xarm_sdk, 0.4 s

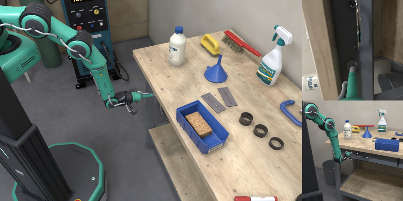R 424 -505 66, 69 -69 -21, -14 15 -98, 40. Camera -432 -815 967, 63 28 -72, 41 -91 1
arm.set_servo_cartesian([423.6, -504.7, 66.3, -101.9, 0.2, -135.1])
arm.set_gripper_position(850)

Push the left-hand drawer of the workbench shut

arm.set_servo_cartesian([432.9, -514.3, 65.0, -102.2, 0.2, -135.1])
